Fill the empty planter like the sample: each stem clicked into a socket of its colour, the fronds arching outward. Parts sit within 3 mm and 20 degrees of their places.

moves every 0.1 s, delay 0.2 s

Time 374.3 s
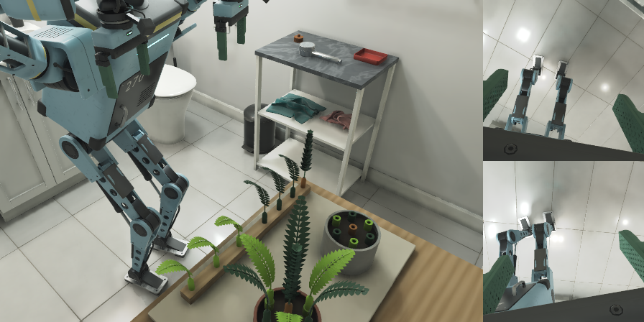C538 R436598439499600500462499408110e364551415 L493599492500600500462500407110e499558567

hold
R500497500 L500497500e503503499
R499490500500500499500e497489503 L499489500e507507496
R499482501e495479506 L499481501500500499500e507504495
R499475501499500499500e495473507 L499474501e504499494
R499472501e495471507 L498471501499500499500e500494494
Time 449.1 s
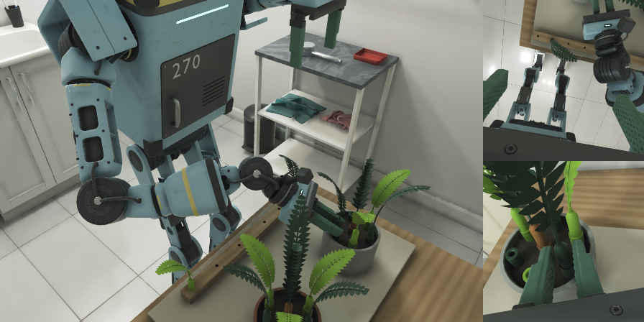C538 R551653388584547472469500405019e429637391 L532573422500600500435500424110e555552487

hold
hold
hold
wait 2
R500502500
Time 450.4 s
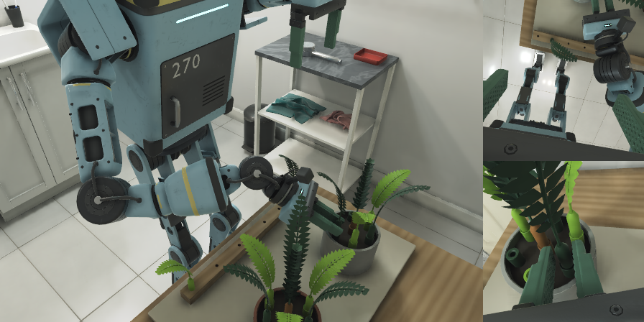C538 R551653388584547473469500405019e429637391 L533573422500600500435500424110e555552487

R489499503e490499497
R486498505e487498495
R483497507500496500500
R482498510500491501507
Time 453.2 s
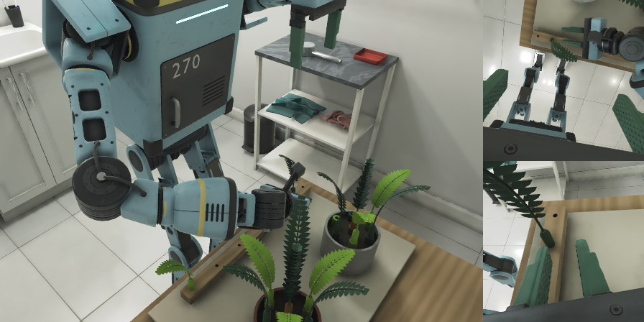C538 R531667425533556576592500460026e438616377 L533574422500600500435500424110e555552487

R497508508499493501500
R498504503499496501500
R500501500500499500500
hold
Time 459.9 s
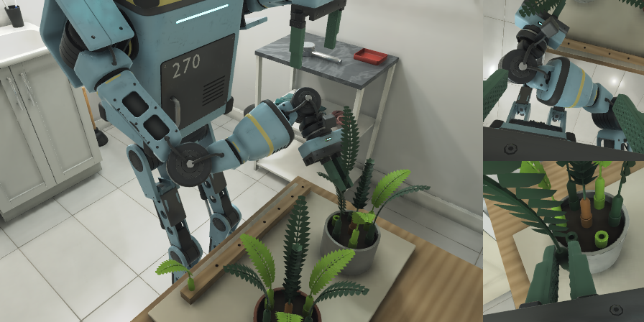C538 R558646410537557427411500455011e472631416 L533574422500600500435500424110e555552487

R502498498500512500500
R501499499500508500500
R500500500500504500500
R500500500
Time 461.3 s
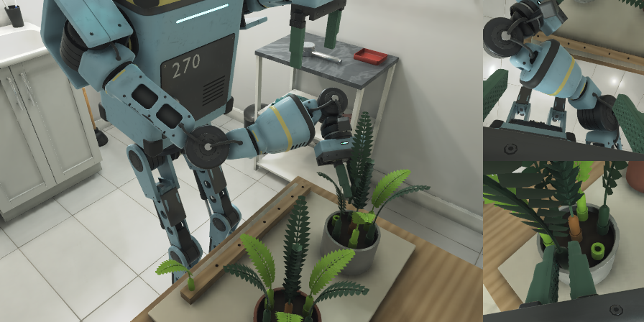C538 R561645401519557420403500477011e478626420 L533574422500600500435500424110e555552487

R501506497
R500509499
R500511500
R500508501
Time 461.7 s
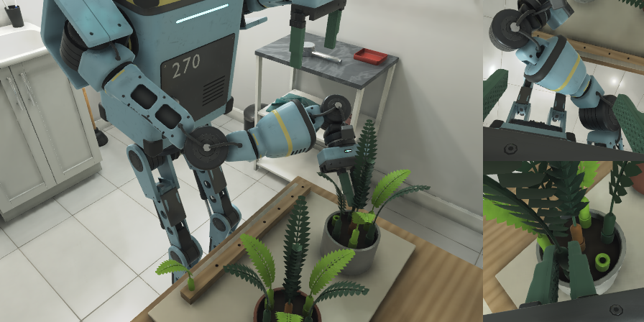C538 R562648398519557420403500477011e478626420 L533574422500600500435500424110e555552487

hold
R500500500
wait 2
R500504500
R500510500
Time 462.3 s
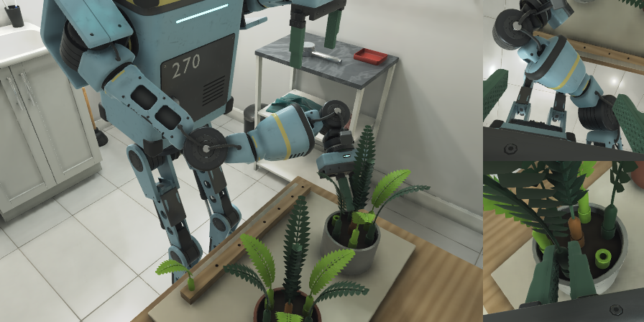C538 R562651398519557420403500477011e477627421 L533574422500600500435500424110e555552487

R500513501
R499513501
R499516501e499502500
R500518500
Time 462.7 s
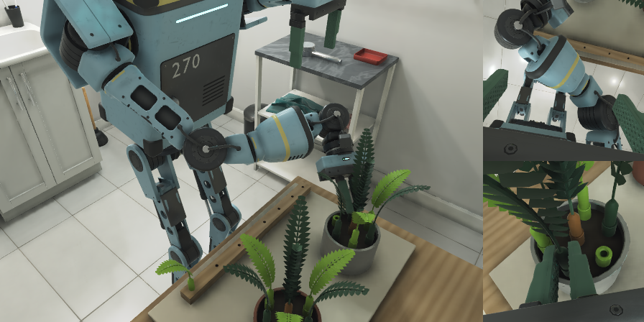C538 R562653398519557420403501477011e477627421 L532573422500600500435500424110e555552487

R500519500
hold
hold
hold
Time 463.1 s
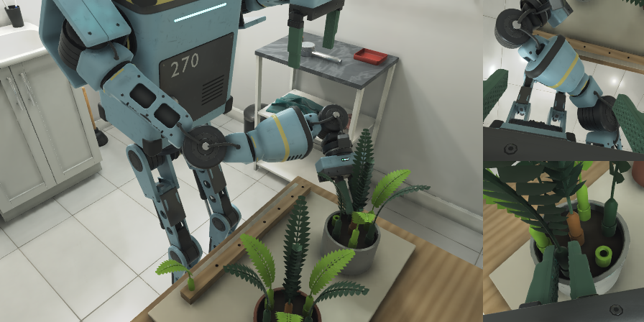C538 R562653398520554418403501477011e477627421 L532574422500600500435500424110e555552487

R500513501
R500507501
R500504501
R500501501503500501510
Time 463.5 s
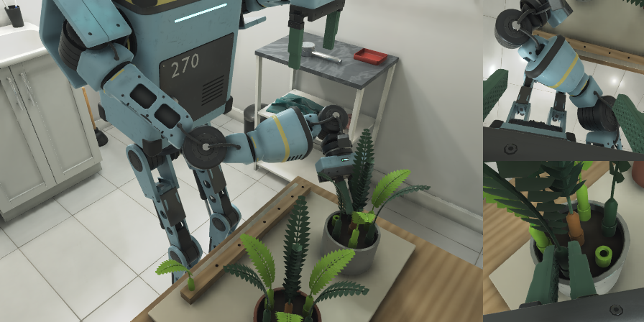C538 R562653398519555419403501477011e477627421 L532574422500600500435500424110e556553487

R500501501503500501507
hold
hold
hold
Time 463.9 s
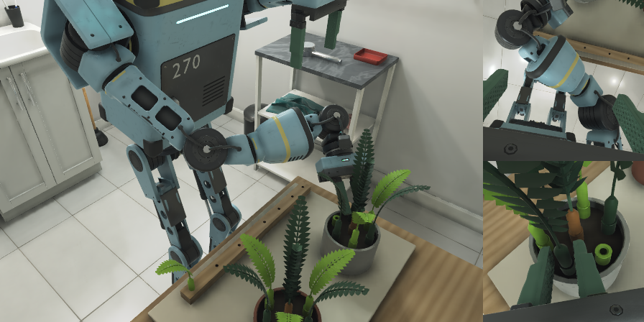C538 R562653399519557420403500477018e477627421 L533573422500600500435500424110e555552487

R500501500
hold
hold
R499500503
R498500507
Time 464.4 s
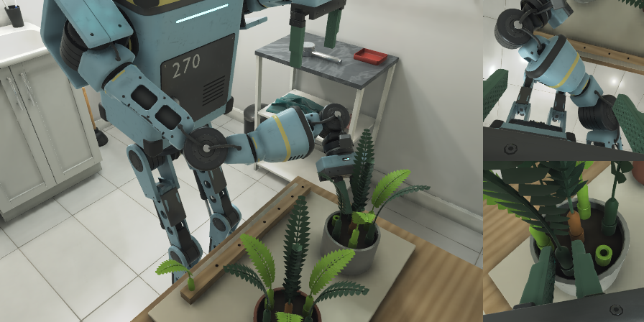C538 R562653398519557420403500477018e477627421 L533573422500600500435500424110e555552487

R497500512
R496499514500499500500
R491497514500495500500
R484497512500490501508
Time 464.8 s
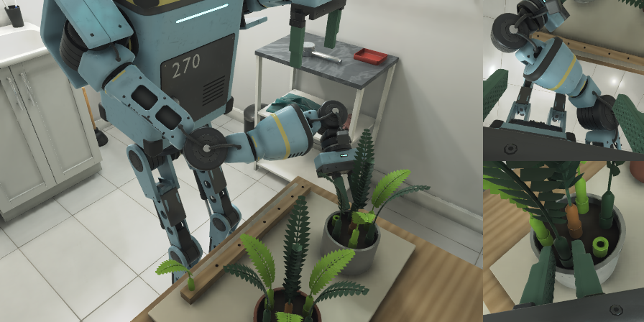C538 R561652403520557420403501477018e477628422 L533573422500600500435500424110e555552487

R478496505501486501500
R473496497501483500500e463515465
R471495488501481500500
R469496481501481501500
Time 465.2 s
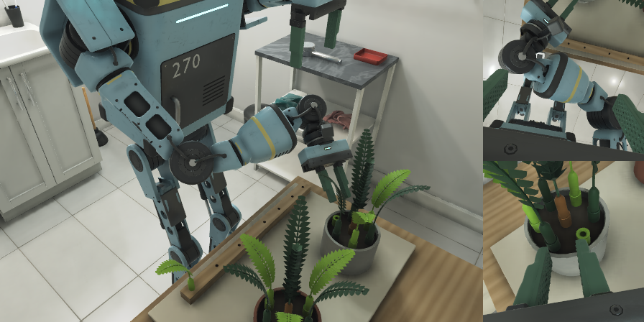C538 R552650406535558426409500458026e465635412 L533573422500600500435500424110e555552487

R469495475501481501500
R468495471501481500500e443494457
R467496470501481500500e440487458
R467496469501481501500e439481462
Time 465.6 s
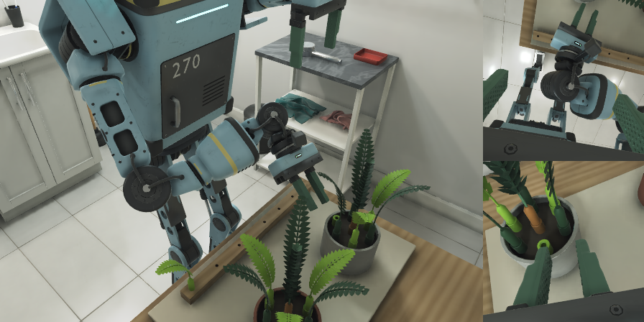C538 R538648396554560440426500433026e442636394 L533573422500600500435500424110e555552487

R467496469501481501500e438475466
R468495470501482501500e438469471
R468495470501481501500
R468495471500481501500
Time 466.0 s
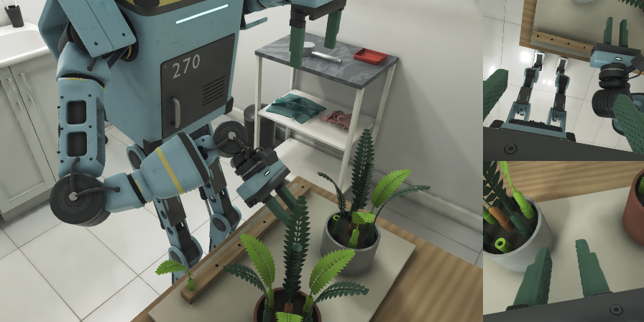C538 R523647383567561458447500415026e415625379 L533574422500600500435500424110e555552487

R468496472500481501500
R470496472501481501500
R472496473501483501500
R474496476500484500500
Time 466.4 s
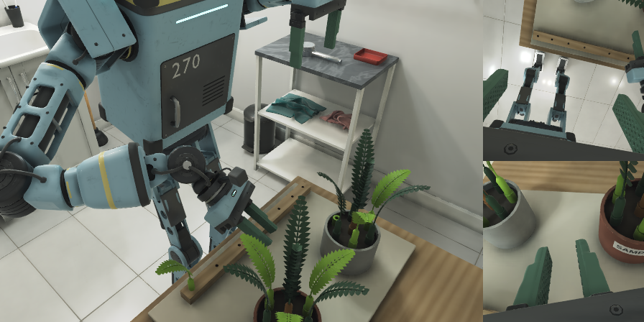C538 R509645371575563480474500403026e392606373 L532574422500600500435500424110e555552487

R476497479500486500500
R479497480500487500500
R481498482500488500500
R481499482500488499500
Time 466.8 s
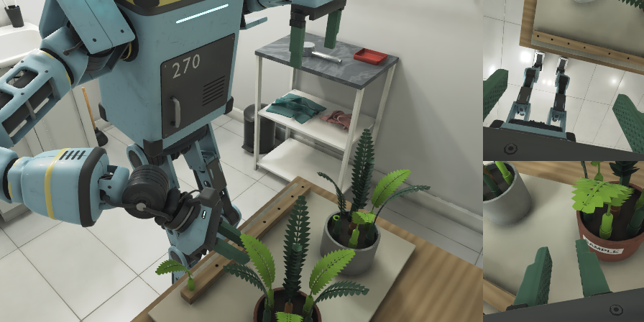C538 R499644361577563496495500400026e381593373 L533574422500600500435500424110e555552487

R480501483500488499500
R479501483500487499500
R479503482500486499500
R477508481501484498500
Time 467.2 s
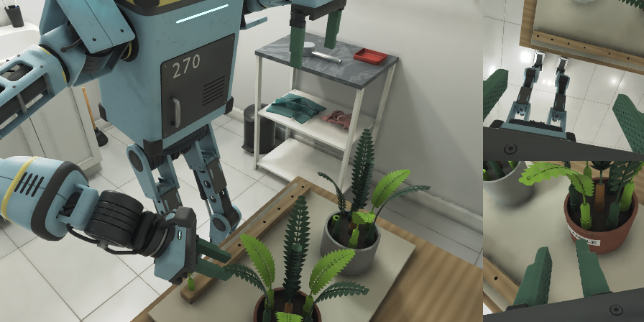C538 R490644353577562510513500401026e377590374 L533574422500600500435500424110e555552487

R475514481501482497500
R475521486501481496500
R476527495501481496500
R478533508502481495500
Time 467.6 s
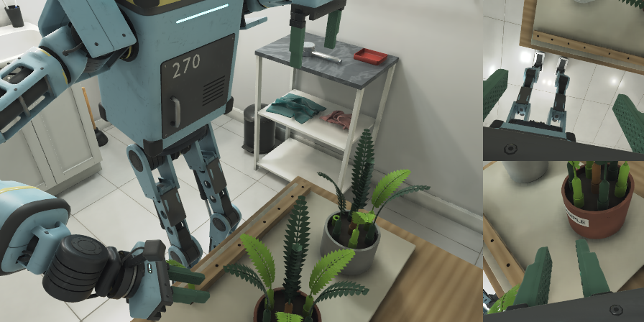C538 R479649345575559530537501407026e380595374 L533574422500600500435500424110e555552487

R480536519502482495500
R483535528502483496500
R486531531502485497500
R490523526502489498500
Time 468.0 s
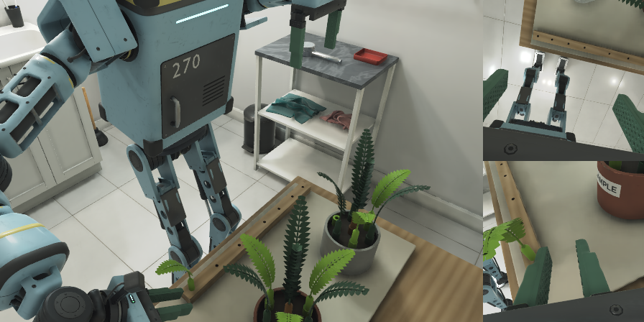C538 R470664352568552552561500421026e384605375 L533574422500600500435500424110e555552487

R494514517501493499500
R498507508500496500500
hold
R500500500
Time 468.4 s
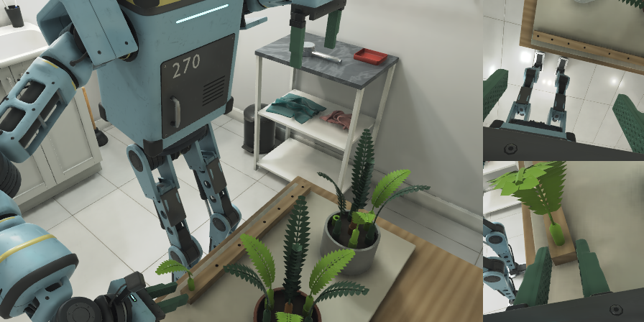C538 R467671360562550561570500429026e385609376 L533573422500600500435500424110e555552487

hold
R501500501
R504503506
R508505510
R511505513
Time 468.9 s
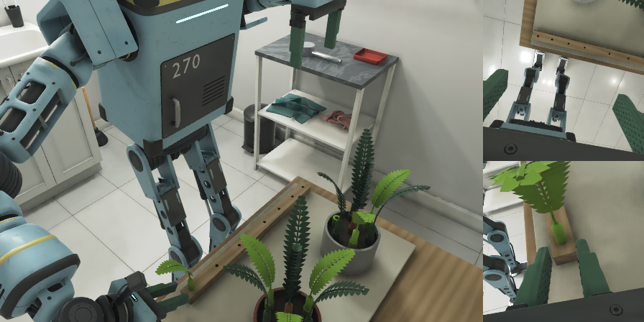C538 R468671361562550561570500429026e385609376 L533574422500600500435500424110e555552487

R512503513
R510502510
R507501506
R504500503
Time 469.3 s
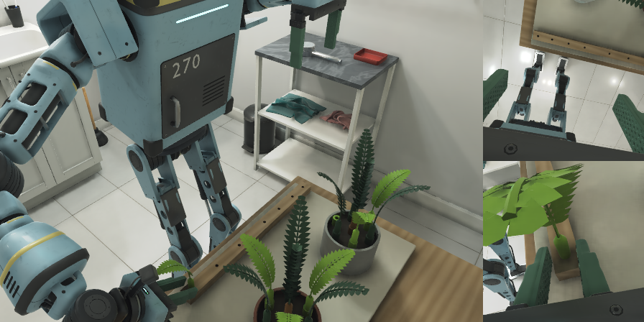C538 R472673366562550561570500429026e386610377 L533574422500600500435500424110e555552487

hold
hold
R499500500500500500480
hold
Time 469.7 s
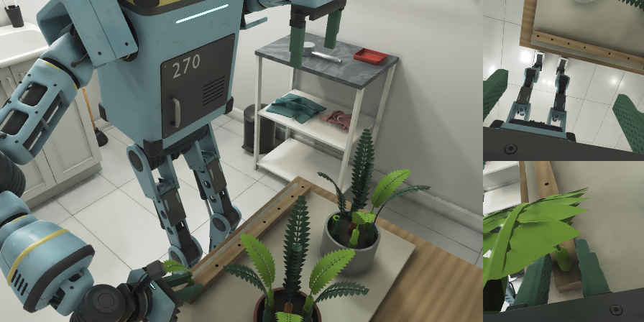C538 R474673367562550561570500429026e386610377 L533574422500600500435500424110e555552487

hold
hold
hold
hold
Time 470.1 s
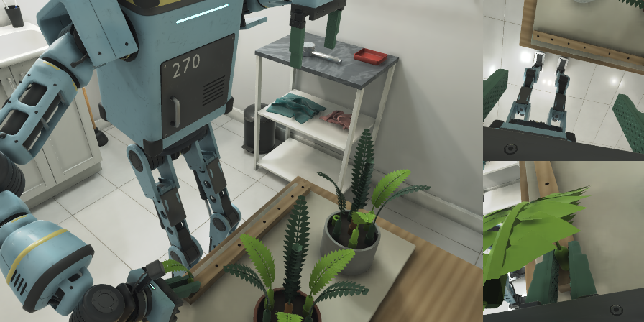C538 R474673367562550561570500429011e386610377 L533574422500600500435500424110e555552487

R500496500
R500492500
R500486500
R501481501500501500500
R507476503500504500500
R513473505500508500500
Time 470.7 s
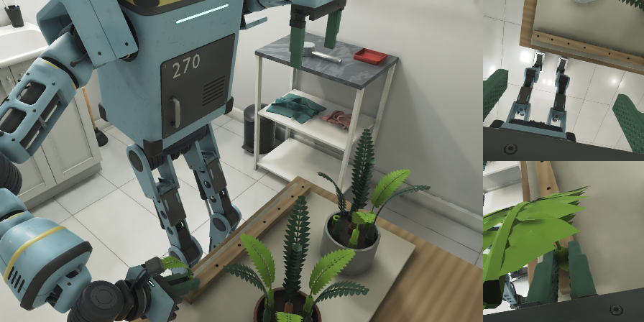C538 R474668367562550561570500429011e384607377 L533574422500600500435500424110e555552487

R520476509501512500500e488481499
R526481512501515500500
R531483514500517500500
R533484515500518500500
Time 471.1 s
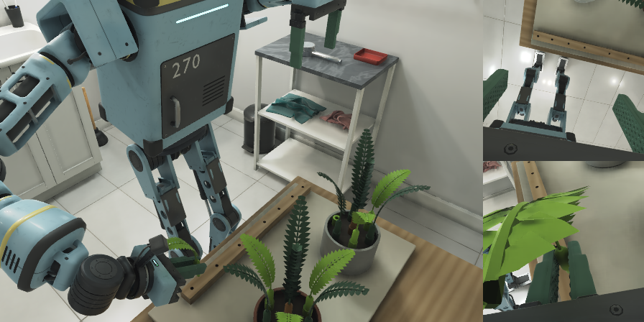C538 R480658370569550552559501420011e379600376 L533574422500600500435500424110e555552487

R533487516500518500500
R531490515500517500500
R524493511500514499500
R516496507500510499500e507495495
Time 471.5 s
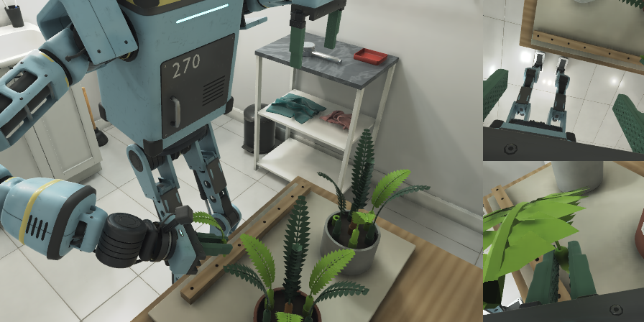C538 R494652377580551532536500407011e379598375 L533574422500600500435500424110e555552487

R512498505500507500500e508494494
R511498505500507501500e508496495
R511499505500507500500
R511498506500507500500
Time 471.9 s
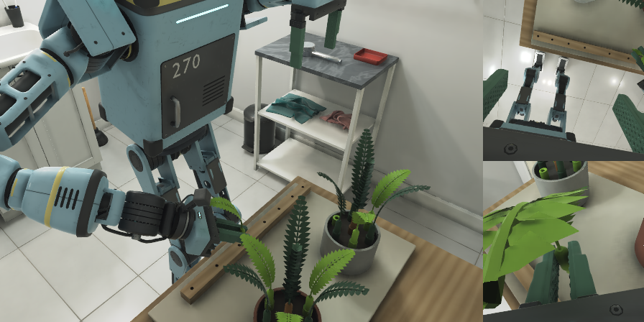C538 R502650380584550519523500403011e383597373 L533574422500600500435500424110e555552487

R511499506501507500500
R511499505500507500500
R511499505500507500500
R511499505500508500500e505528509
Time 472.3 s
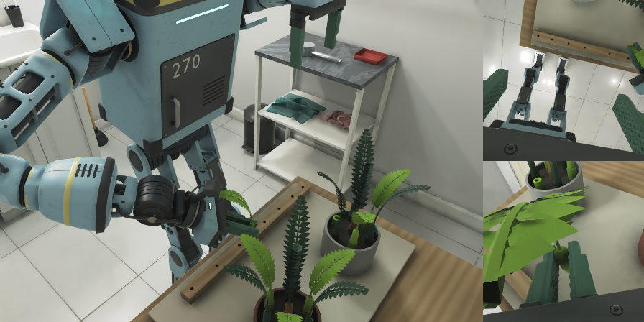C538 R507649383586550511513500401011e385601373 L533574422500600500435500424110e555552487

R517499508500512500500e511542515
R523498511500516500500e520551519
R526497511500518500500
R527498512500519500500
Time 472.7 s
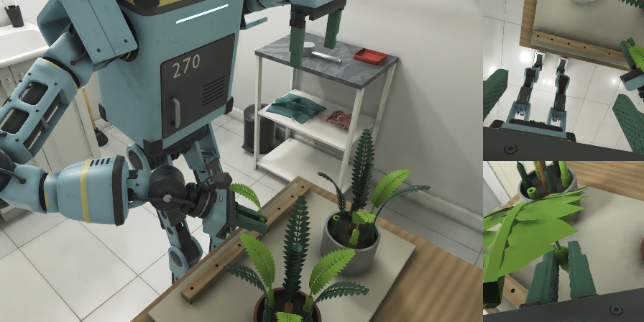C538 R513649386587550498498500400011e391617379 L532573422500600500435500424110e555552487

R527497513500519500500
R527498513500518501500
R527498513499518501500
R527498514499518500500
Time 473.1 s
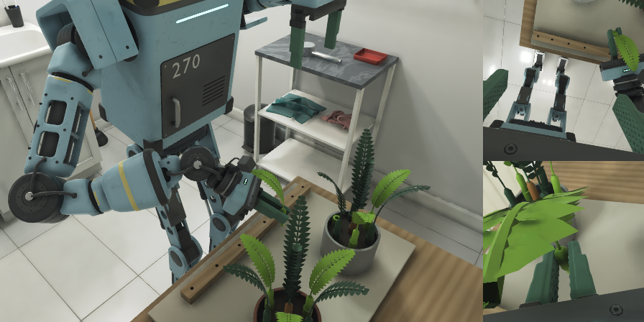C538 R525647392583550475470501405011e408637390 L533574422500600500435500424110e555552487

R527498514500518500500
R527498514500518500500
R526498514500517501500
R523498513500516501500e544503527
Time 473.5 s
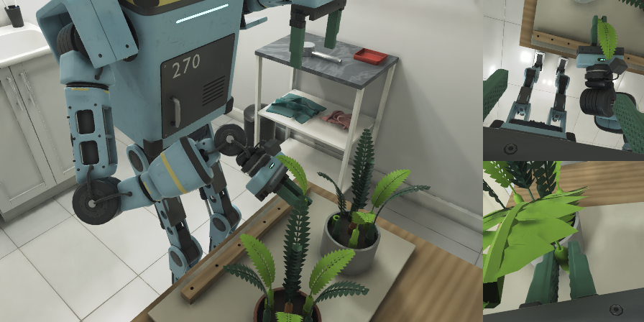C538 R537646397573550453445501416011e431647405 L533574422500600500435500424110e555552487

R517498509499512500500
R511499506499507500500
R506500503500503500500
hold
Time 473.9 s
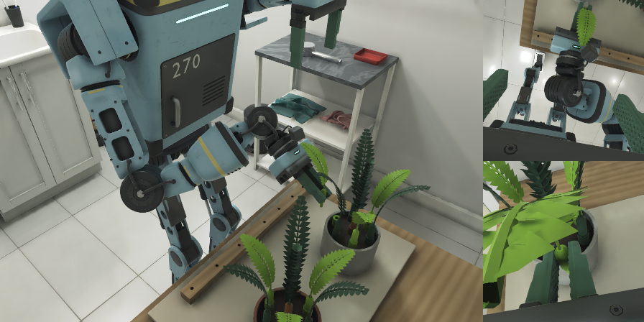C538 R546645402561550438429500429011e445647414 L533574422500600500435500424110e555552487

hold
hold
R503500496
R507501492
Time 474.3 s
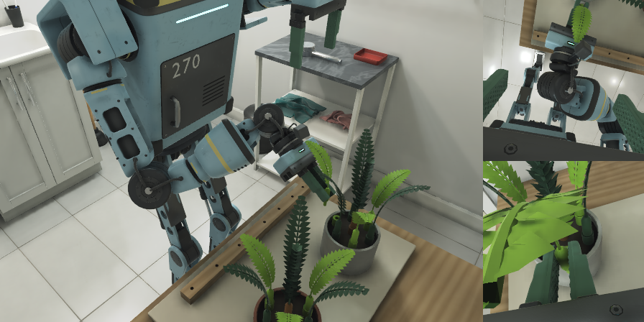C538 R547645402560550438428500431011e446647414 L533574422500600500435500424110e555552487

R511502489
R511502489
R509503491
R506504494
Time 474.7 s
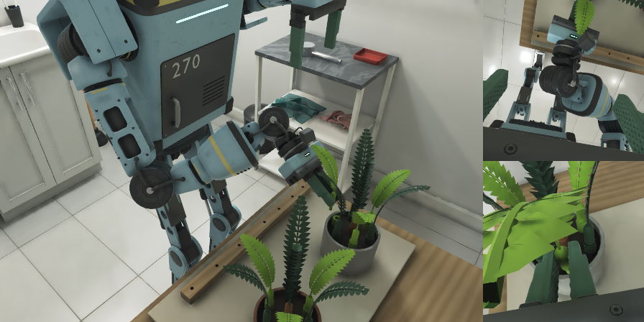C538 R551645398560550438428500431011e448646413 L533574422500600500435500424110e555552487

R504505496
R502506498
R501509500
R500510501
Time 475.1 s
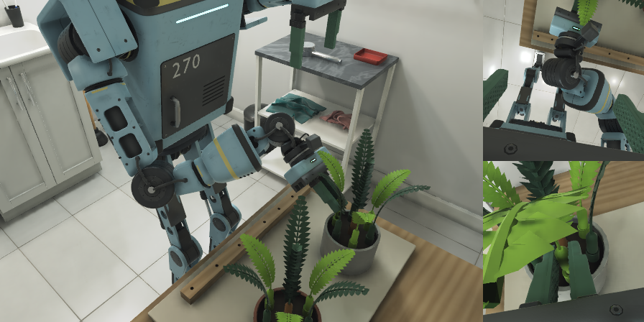C538 R553648396560550438428500430011e449646413 L533574422500600500435500424110e555552487

R499507500
hold
hold
hold
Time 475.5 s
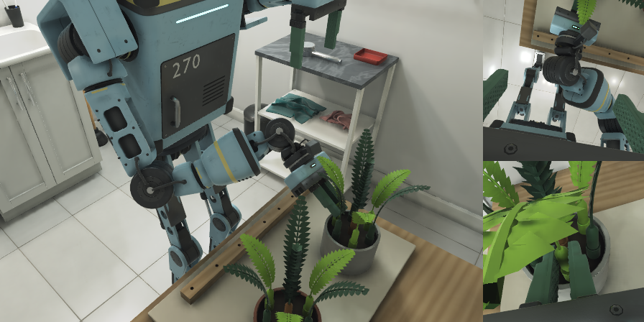C538 R553650396560550438428500430011e448646414 L533574422500600500435500424110e555552487

R499506501
R499511501
R499513501e497501499
R499514501
R499517500
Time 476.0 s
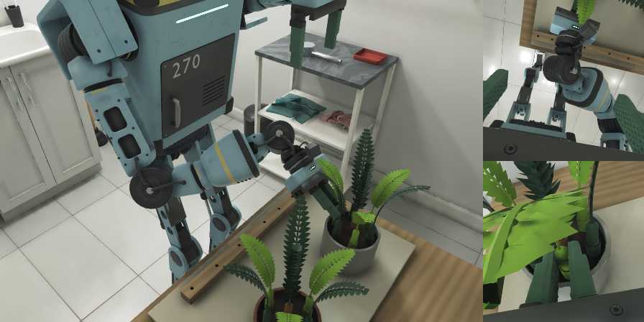C538 R553652396561549438428500430011e447646414 L533574422500600500435500424110e555552487

R498519500
R498519500
R498519501
hold
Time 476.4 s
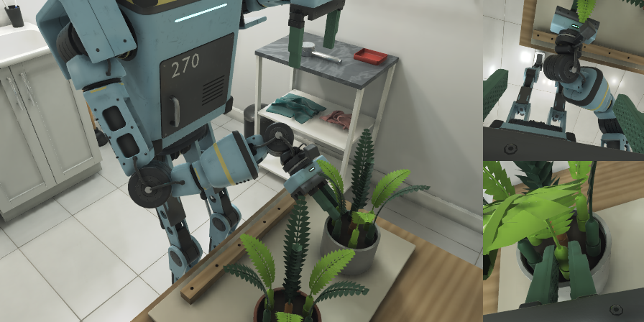C538 R553653396562547437428501430011e447647414 L532574422500600500435500424110e555552487

hold
R498513501
R498508501
R498504501
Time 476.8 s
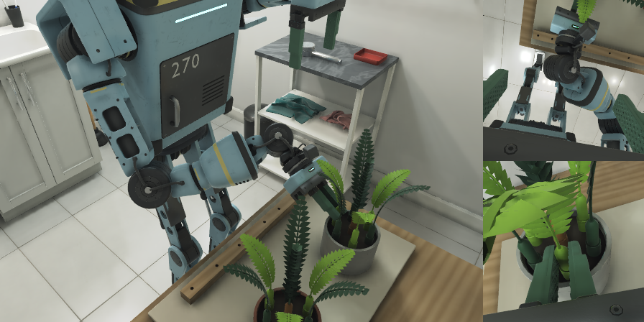C538 R553653396562547437428501430011e447647414 L532574422500600500435500424110e555553487

R498502501502500503510
R498501501502500502507
hold
hold
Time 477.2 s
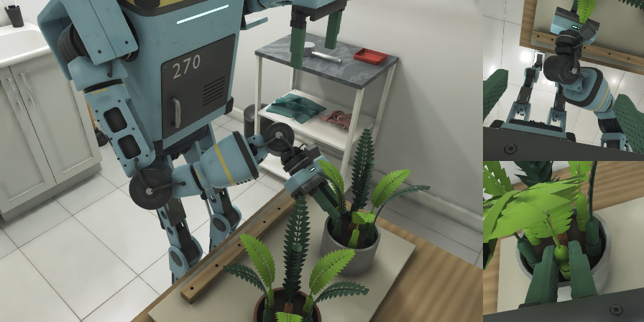C538 R553653396561549438428500430018e447647414 L533574422500600500435500424110e556552487

hold
hold
hold
R500501500
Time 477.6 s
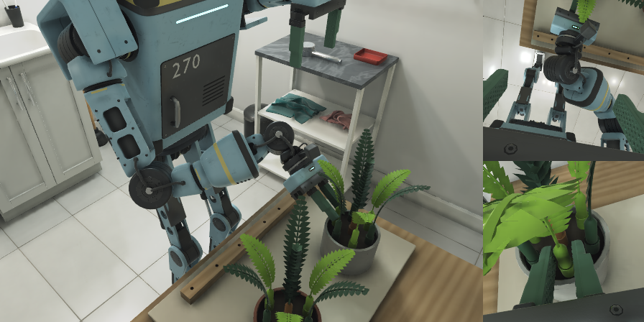C538 R553653396560550438428500430018e447647414 L533573422500600500435500424110e555552487

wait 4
R500502500
hold
hold
hold
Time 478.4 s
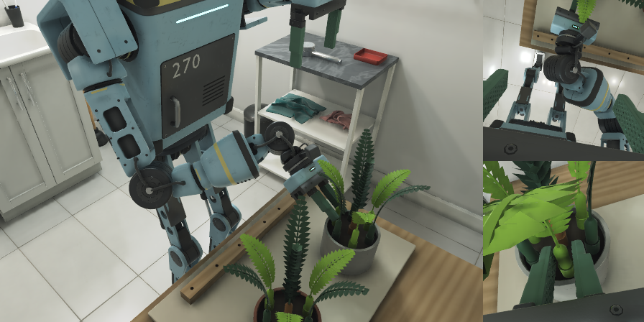C538 R553653396560550438428500431018e447647414 L533573422500600500435500424110e555552487

R498500503
R495500506
R492499509
R489498511
R484497516
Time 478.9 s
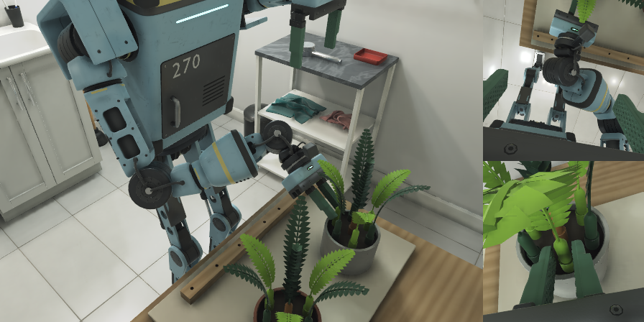C538 R551653399560550438428500430018e446648415 L533573422500600500435500424110e555552487

R479496521500500500531e489506504
R475494526
R473493528
R474494528499500501500
